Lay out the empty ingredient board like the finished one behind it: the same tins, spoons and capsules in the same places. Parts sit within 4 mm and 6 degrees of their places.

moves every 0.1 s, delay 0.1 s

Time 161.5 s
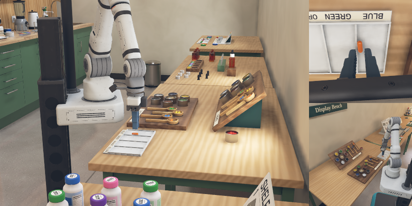C515 R482630626500600500513500599017e458494672

R508515499500499500500
R504512499
R501507500
hold
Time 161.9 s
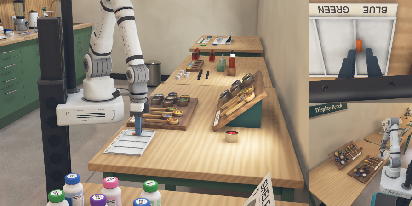C515 R484635626500600500512500599018e461497669

hold
hold
R500500500500500500491
hold
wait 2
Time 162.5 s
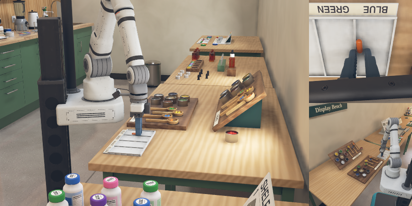C515 R484635626500600500512500599010e461497668

R500494500
R501483501500498499500
R506474504499492496500
R514473509500482491500
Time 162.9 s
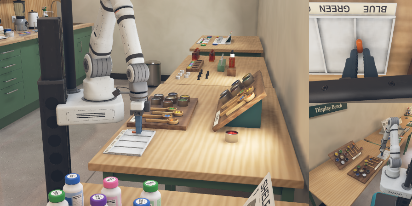C515 R485631626501600500510500600009e458493673

R521478512501475488500
R524485515502474487500
R524491516503474487500
R524494517504473487500
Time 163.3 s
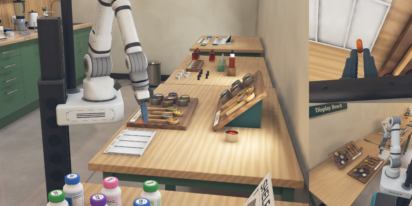C515 R494622632518598505475500597009e456490679

R523496517505473488500
R522497517507473489500
R521498517508473489500
R521498517509473490500
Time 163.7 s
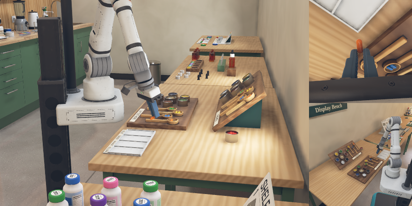C515 R502621639528594520443500582009e457492676

R521499518510473491500
R521500519510474492500
R521501520511474493500
R521502521512474494500
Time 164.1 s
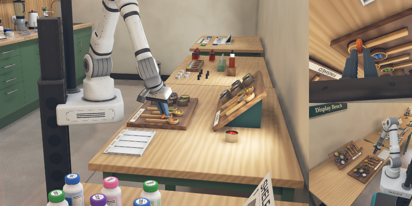C515 R513620648526584547413500549009e467499668

R520505519510478496500
R516509514507485498500
R509509509504492499500
hold
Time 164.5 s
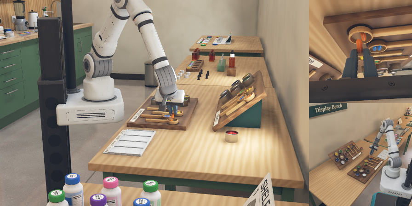C515 R520623654515576563403500523009e475505664

hold
R500499500
hold
hold
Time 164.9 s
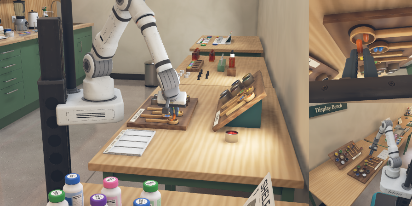C515 R521624655514575565402500521009e476507663

R500504500500501500500
R499508500
R499509500500501500500
R500506501
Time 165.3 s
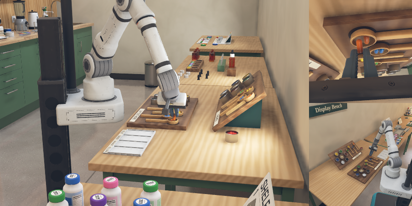C515 R520626655514575565402500522009e477508662

R500504502
R501503503
hold
hold
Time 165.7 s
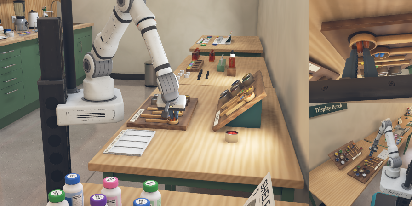C515 R521628656515575564403500522010e478508662

hold
R500500500500500500505
hold
hold
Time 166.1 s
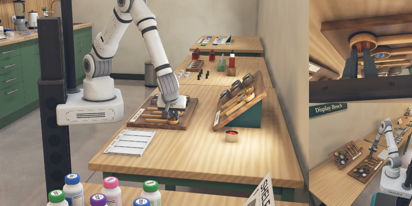C515 R521628656515575564403500522013e478508662

hold
hold
hold
R498489501
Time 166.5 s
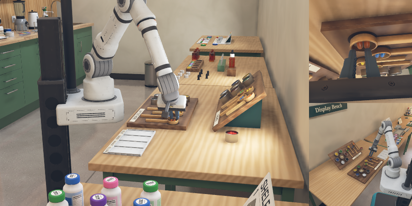C515 R521628656515575564403500522014e478508662

R494477503
R485467507
R477463511
R472462513
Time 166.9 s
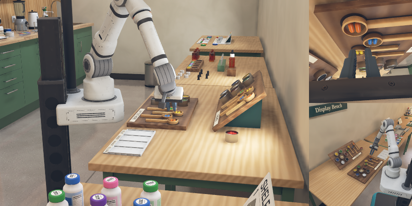C515 R516617658515575564403500523014e473503667

R470462514
R470463515
R469463515
R470464514
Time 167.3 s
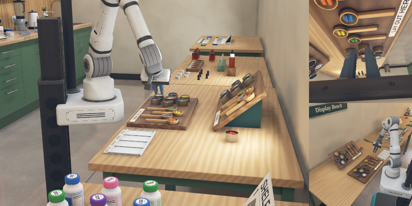C515 R503601664515575564403500523014e460491679

R472466513
R476471512
R482478509
R490488504
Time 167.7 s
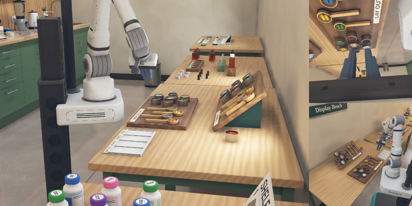C515 R491586670515575564403500523014e446484696

hold
hold
hold
R504510505496490500514
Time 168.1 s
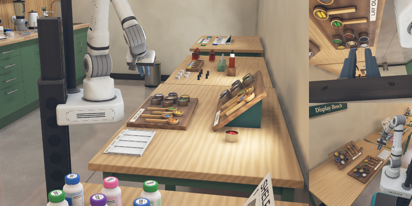C515 R490585670515575564403500522014e446483696

R508520510491480501500
R510525511489475501500
R509524510487472500500
R508523508487471498500
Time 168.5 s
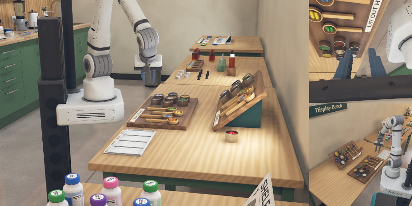C515 R494595675493584553401500487028e452484697

R508521508487471496500
R509521507487471495500
R509520506488471494500
R511520506489471492500
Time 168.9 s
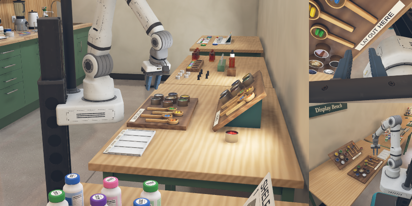C515 R497603678481593533413500450028e455484700

R511520507490471491500
R512520508491471490500
R513521508492471489500
R514523509493472488500
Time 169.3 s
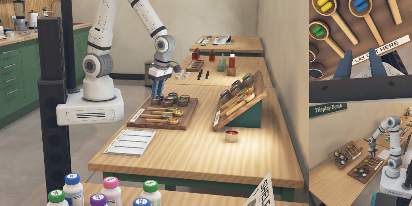C515 R502612681485598511443501418028e457484703

R514524510494473488500
R512524509496478491500
R509522507498485493500
R505514503499492496500
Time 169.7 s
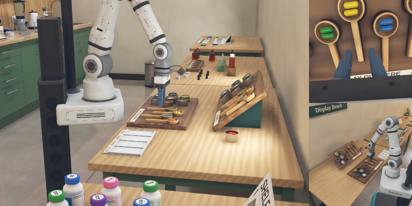C515 R508623685498600500477500403028e462485705

R502504501
hold
hold
R499509500501501500500
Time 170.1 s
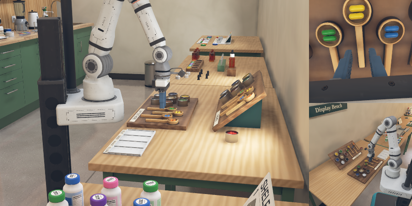C515 R509625685500600500481500402028e464486704

R499517500
R501519500
R500514501
R499507501
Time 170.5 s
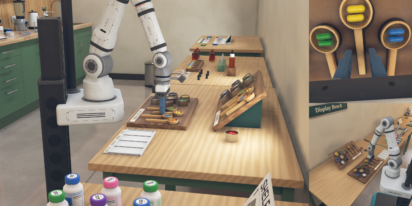C515 R509632685500600501480501402028e471489701

R500502500
hold
hold
R500500500500500500480
hold
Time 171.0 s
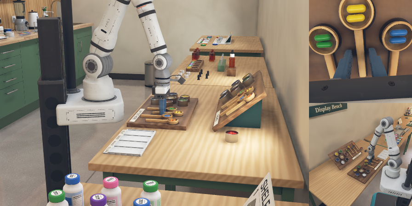C515 R509633685500600500480501402026e472489701

hold
hold
hold
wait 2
R499499500500502500500
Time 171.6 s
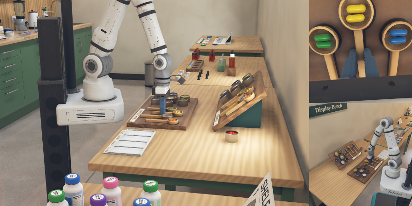C515 R509633685500600500480501402012e472489701

R498500500500504500500
R498500500
hold
hold
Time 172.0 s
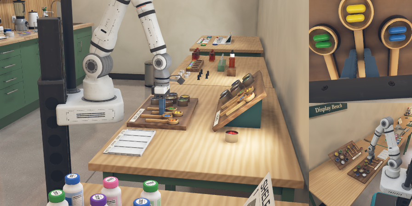C515 R508633685500600500477501403012e472489701

R500500500500500500516
hold
hold
hold
R500498500
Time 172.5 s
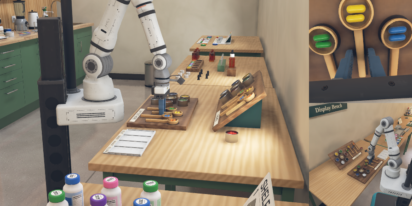C515 R508633685500600500477500403028e472489701

R500488500
R500475501
R501463502
R502455504
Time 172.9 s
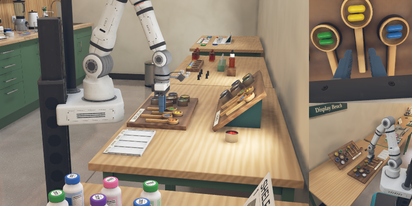C515 R508627686500600500477501403028e466487703

R502452504
R501454504
R502462504
R502471503
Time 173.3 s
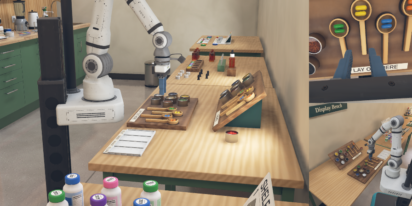C515 R509607687501600500477500403028e448482711

R501484501
hold
R500500500
hold
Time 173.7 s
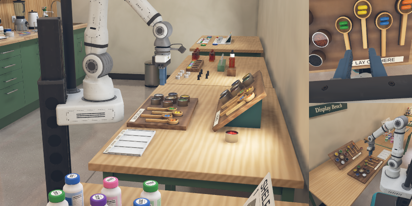C515 R509599688500600500477501403028e442481713

R499499501500500500540
R495493503500500500540
R490486505500500500540
R487482506500500500540
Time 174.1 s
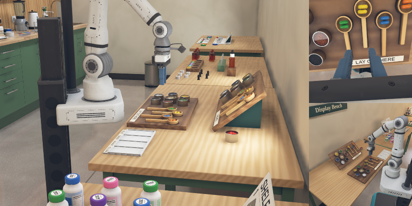C515 R508598689500600501477501403035e438481715

R487484506500500500540
R493491504
R498497501
hold
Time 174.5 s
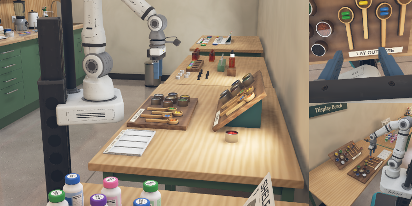C515 R504592691501600500477500403067e431481718

hold
hold
hold
hold
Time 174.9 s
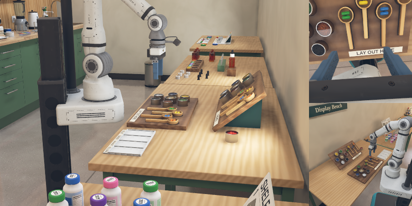C515 R504592691500600500477501403080e431481718

hold
hold
hold
hold
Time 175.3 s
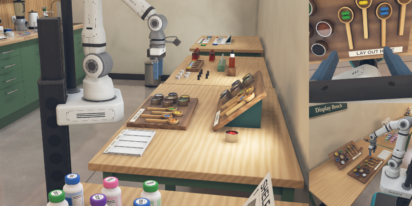C515 R504592691500600500477501403080e431481718

hold
hold
hold
hold
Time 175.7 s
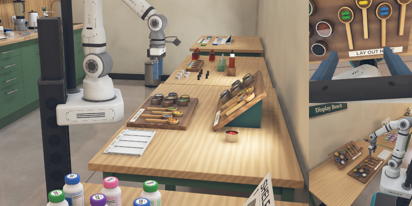C515 R504592691500600500477501403080e431481718

done
